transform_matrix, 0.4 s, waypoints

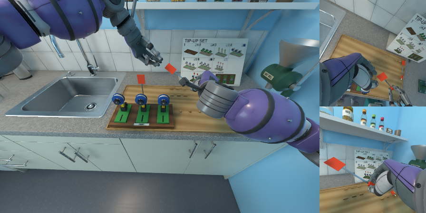R 558 -131 169, 63 20 -75, 69 -58 42, 7, tips 15 36 124, 23 57 125, 6 58 126, -10 43 56. L 602 23 261, -27 -81 -52, -62 -27 74, 16, tips 15 -31 124, 24 -62 125, 7 -62 125, -10 -40 66. Base. Head 2 44. Camera 162 3 425, 72 3 -69, 4 -100 0
right matrix: 0.355 0.694 0.627 0.558 0.787 -0.583 0.200 -0.131 0.505 0.422 -0.753 0.169; gripper: 0.007; thumb: 0.015 0.036 0.124; index: 0.023 0.057 0.125; middle: 0.006 0.058 0.126; ring: -0.010 0.043 0.056
left matrix: 0.735 -0.623 -0.266 0.602 -0.520 -0.266 -0.812 0.023 0.435 0.735 -0.520 0.261; gripper: 0.016; thumb: 0.015 -0.031 0.124; index: 0.024 -0.062 0.125; middle: 0.007 -0.062 0.125; ring: -0.010 -0.040 0.066
base: 0.000 0.000 0.000
head: 0.036 0.767

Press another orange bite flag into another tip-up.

right matrix: 0.266 0.713 0.649 0.551 0.813 -0.527 0.246 -0.121 0.518 0.462 -0.720 0.178; gripper: 0.000; thumb: 0.017 0.054 0.117; index: 0.021 0.048 0.122; middle: 0.005 0.048 0.121
left matrix: 0.739 -0.618 -0.270 0.602 -0.519 -0.265 -0.813 0.023 0.431 0.741 -0.516 0.261
